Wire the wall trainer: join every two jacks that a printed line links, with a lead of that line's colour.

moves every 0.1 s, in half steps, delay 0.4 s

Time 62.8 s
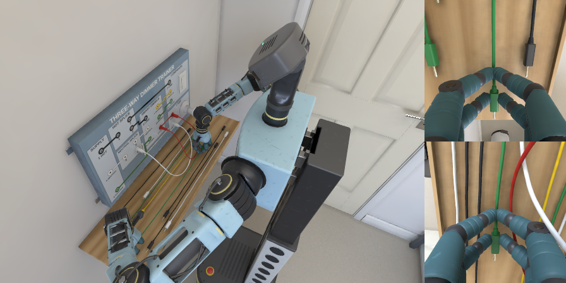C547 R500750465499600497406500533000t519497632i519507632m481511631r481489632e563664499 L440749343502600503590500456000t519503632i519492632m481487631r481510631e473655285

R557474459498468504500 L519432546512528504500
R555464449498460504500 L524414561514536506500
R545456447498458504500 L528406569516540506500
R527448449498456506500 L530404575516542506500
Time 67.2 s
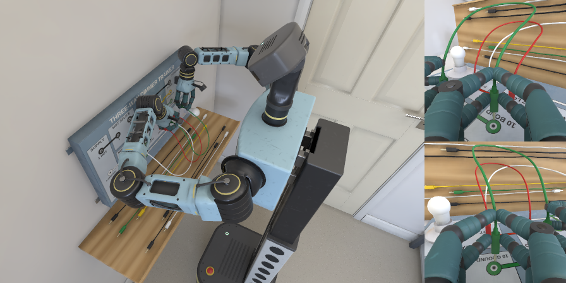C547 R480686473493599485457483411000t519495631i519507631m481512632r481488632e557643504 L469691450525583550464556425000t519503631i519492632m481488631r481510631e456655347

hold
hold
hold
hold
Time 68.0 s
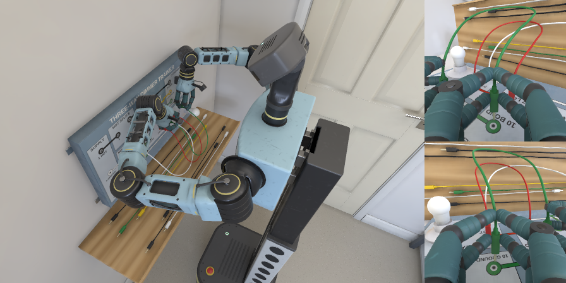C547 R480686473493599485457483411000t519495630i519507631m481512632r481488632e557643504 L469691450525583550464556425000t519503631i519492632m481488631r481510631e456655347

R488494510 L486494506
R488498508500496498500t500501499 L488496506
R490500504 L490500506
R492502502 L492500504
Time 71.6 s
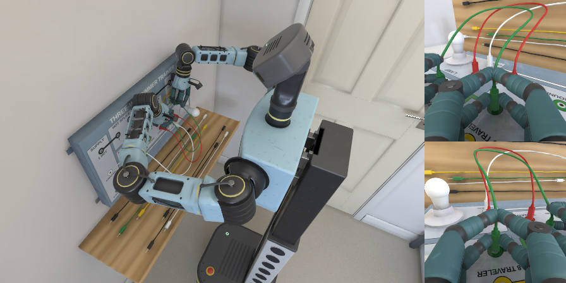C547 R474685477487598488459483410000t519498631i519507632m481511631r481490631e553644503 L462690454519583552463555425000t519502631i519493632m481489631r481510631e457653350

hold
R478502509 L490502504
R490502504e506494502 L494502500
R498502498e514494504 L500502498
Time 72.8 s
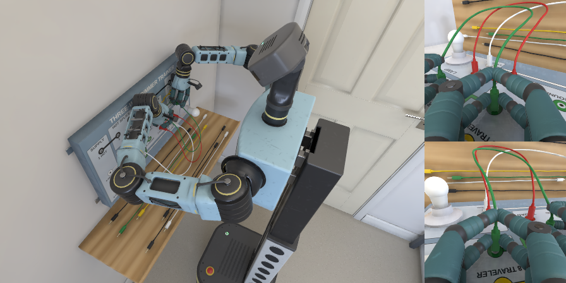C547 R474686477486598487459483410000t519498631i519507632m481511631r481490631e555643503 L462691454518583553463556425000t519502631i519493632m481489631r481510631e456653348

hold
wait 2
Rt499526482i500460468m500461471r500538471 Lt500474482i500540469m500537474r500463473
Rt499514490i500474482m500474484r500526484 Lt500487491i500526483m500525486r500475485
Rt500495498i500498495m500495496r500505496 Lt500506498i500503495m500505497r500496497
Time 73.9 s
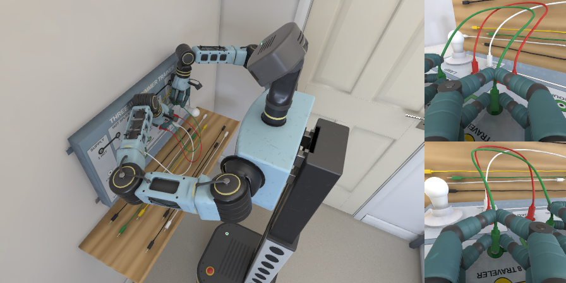C547 R474686477486598487459483410000t519494630i519507630m481512631r481488631e555642503 L462691454518583553463556425000t519506630i519493630m481488631r481511631e456653348

Lt500499500r500499500
Rm500499500r500501500
hold
L504498494
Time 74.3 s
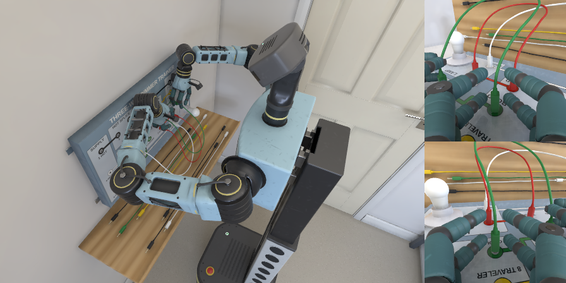C547 R475685476486598487459483410018t519482631i519517631m481518631r481481631e555642503 L462690453518583553463555425019t519518631i519483631m481482631r481519631e456653348

R504500496 L504492490
R512502494 L503476478
R520504491 L503468474
R526502487 L503472478
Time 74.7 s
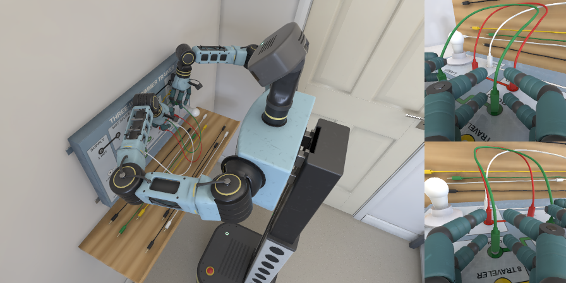C547 R474686476486598487459483410019t519482631i519517631m481518631r481482631e555642503 L462690453518583553463555425019t519518631i519483631m481482631r481518631e456653348

R526500485
L502494494
hold
hold
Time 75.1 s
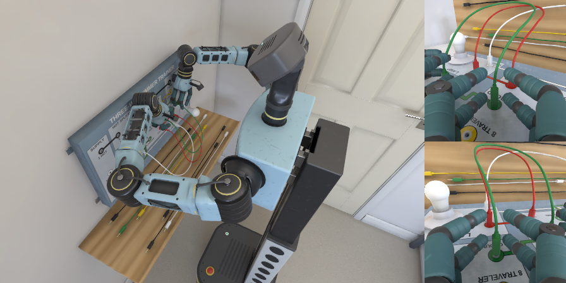C547 R477686476486598488459483410019t519482631i519517631m481517631r481482631e557643504 L462687450518583553463555425019t519518631i519483631m481482631r481518631e455652345

hold
R502498496
Rt500505500i500496500m500496500r500504500
hold
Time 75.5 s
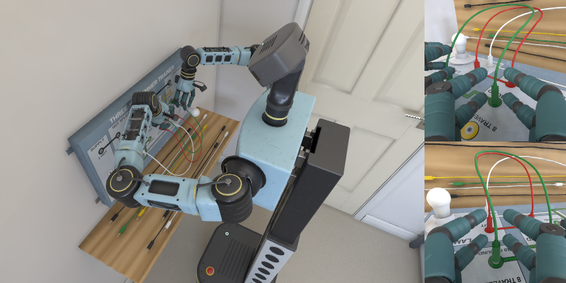C547 R479686475486598488459483410019t519482631i519517631m481517631r481482631e559643504 L463686450518583553463555425019t519518631i519483631m481482631r481518631e455652345

Ri500496500m500495500r500504500
Rt500505500i500496500m500495500r500504500
Ri500496500m500495500r500504500
Rt500505500i500496500m500495500r500504500
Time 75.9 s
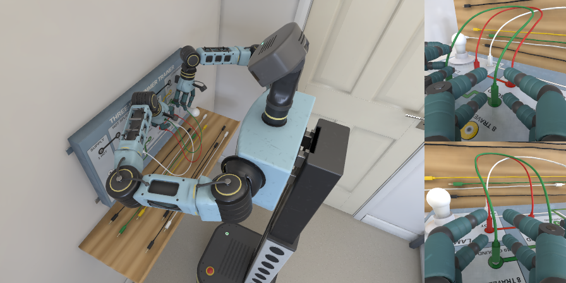C547 R479686474486598487459483410015t519485631i519516631m481516631r481484631e559643504 L463686450518583553463555425019t519518631i519483631m481482631r481518631e455652345

Rt500505500i500496500m500495500r500504500
Rt500505500i500496500m500495500r500504500
Rt500505500i500496500m500495500r500505500
Rt500505500i500496500m500494500r500505500
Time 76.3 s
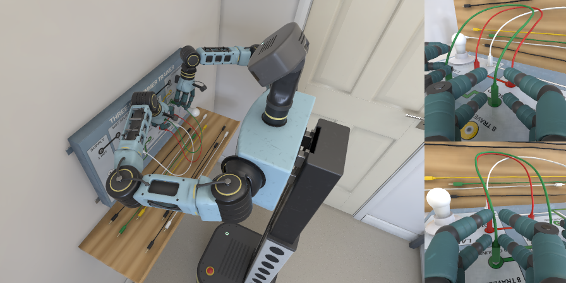C547 R479686475486598487459483410005t519490631i519511631m481510631r481488631e559643504 L463686450518583553463555425019t519518631i519483631m481482631r481518631e455652345

Rt500505500i500495500m500493499r500506500
Ri500494500m500497499r500508499
Ri500492499r500504498
Rt500505498i500493497m500491497r500508497
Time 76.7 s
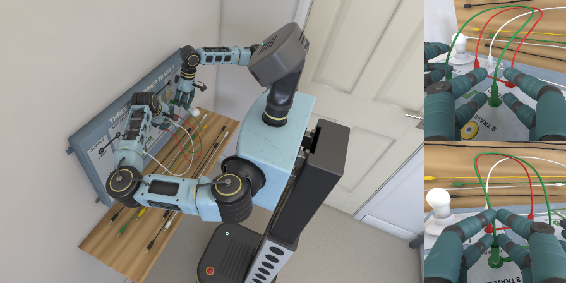C547 R479686474486598487459483410000t519495632i519508631m481508632r481491632e559643504 L463686450518583553463555425019t519518631i519483631m481482631r481518631e455652345

R498502498t500515492i500479488m500476488r500522488
R494500500t500526483i500464473m500461473r500537474
R488500504t500535472i500454456m500451454r500548455
R482500508t500534473i500454456
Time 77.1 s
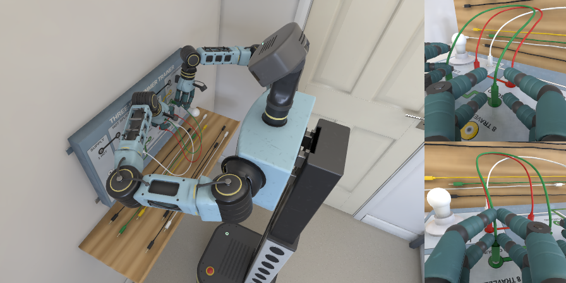C547 R479686475486598488459483410000t519496633i519508633m481509633r481492633e559643504 L463686450518583553463555425019t519518631i519483631m481482631r481518631e455652345

R474500511m500452454
R468500515
R466500515
R468500515
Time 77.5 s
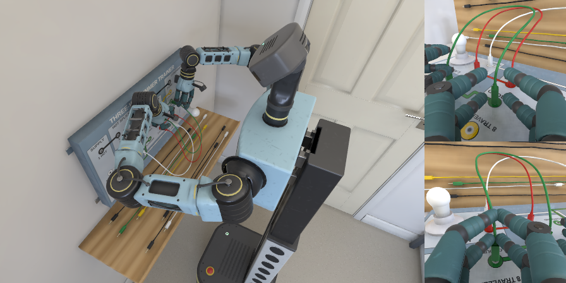C547 R478686475486598487459483410000t519498631i519507632m481508633r481492633e558643504 L463686450518583553463555425019t519518631i519483631m481482631r481518631e455652345

R480502509
R496502502
R506502498
R506502498
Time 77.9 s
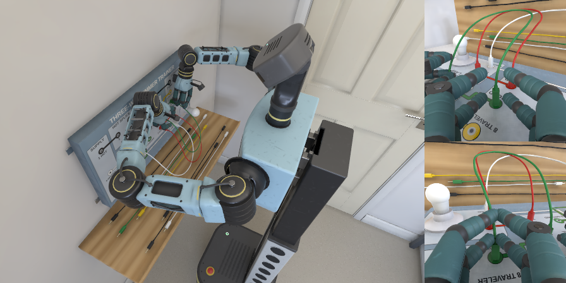C547 R477686475487598487460483410000t519498631i519507632m481508633r481492633e555643503 L464685449518583553463555425019t519518631i519483631m481482631r481518631e455652345

R504502498
hold
hold
hold
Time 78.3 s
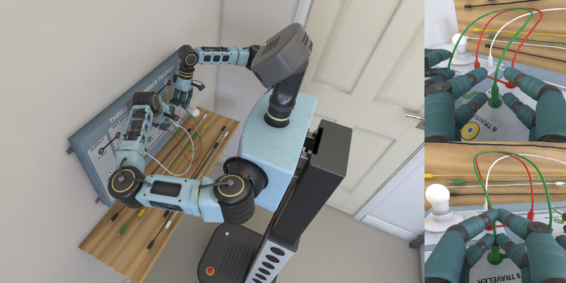C547 R477686475486598487459483410000t519498631i519507632m481508633r481492633e557643504 L463686450518583553463556425019t519518631i519483631m481482631r481518631e455652345

hold
hold
hold
hold
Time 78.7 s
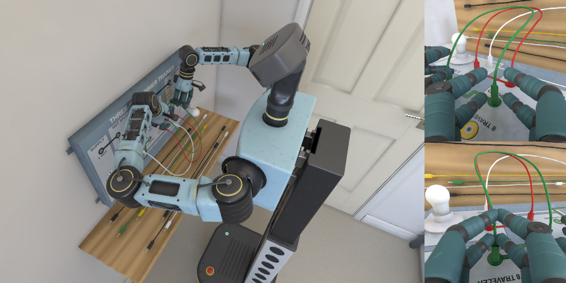C547 R478686475486598488460483410000t519498631i519507632m481507633r481492633e557643504 L463686450518583553463556425019t519518631i519483631m481482631r481518631e455652345

hold
hold
hold
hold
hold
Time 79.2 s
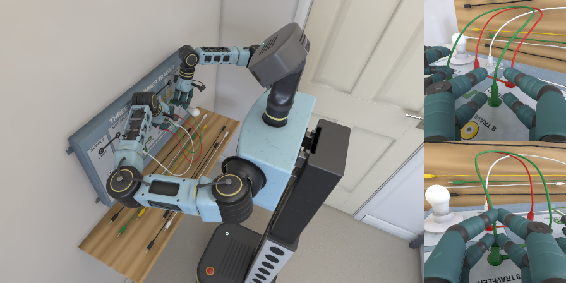C547 R478686475486598488460483410000t519498631i519507632m481507633r481492633e558643504 L463686450518583553463556425019t519518631i519483631m481482631r481518631e455652345

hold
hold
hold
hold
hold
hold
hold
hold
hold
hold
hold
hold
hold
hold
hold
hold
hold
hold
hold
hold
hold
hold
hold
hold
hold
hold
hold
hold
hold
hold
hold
L500500498
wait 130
R500500498
hold
hold
hold
Rt500532475i500455457m500453456
Rt500523483i500464471m500462470r500538470
Rt500502495i500488491m500487490r500514490
Rt500486500i500508498m500508498r500493498
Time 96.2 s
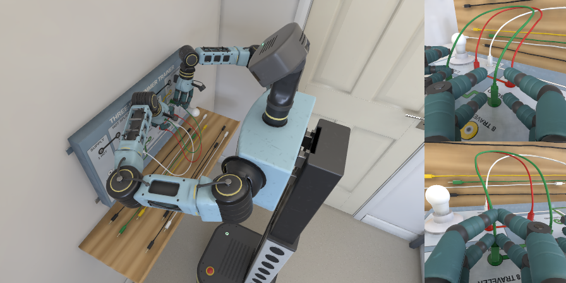C547 R478686475486598488459483410000t519498631i519507632m481507633r481492633e558643504 L463686450518583553463555425019t519518631i519483631m481482631r481518631e455652345

Rt500485501i500511500m500512499r500490499
Ri500511501m500513500r500489499
Rm500508500r500493500
Rm500502500r500498500
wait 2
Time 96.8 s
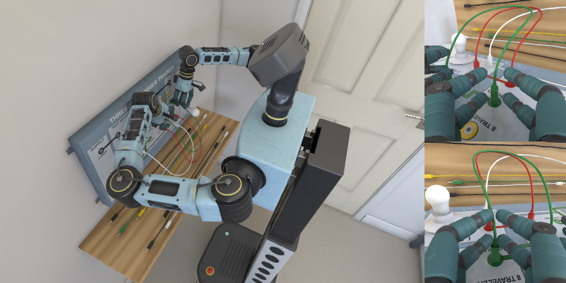C547 R477686475486598488459483410007t519488631i519511630m481512630r481488631e558643504 L462686450518583553463555425019t519518631i519483631m481482631r481518631e455652345

R502498498
Re496514498
Re494528496
Re490544492
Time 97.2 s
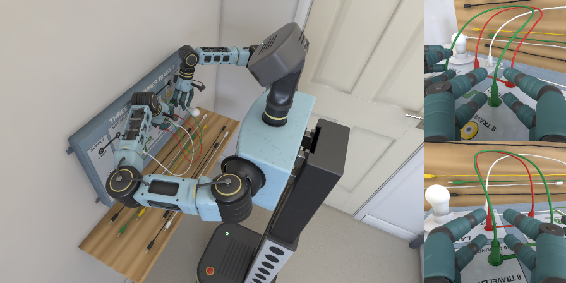C547 R477686475486598488459483410019t519482631i519518631m481519631r481482631e558643504 L463686450518583553463555425019t519518631i519483631m481482631r481518631e455652345

Re488548490
R500498498
R500494500
R506476500
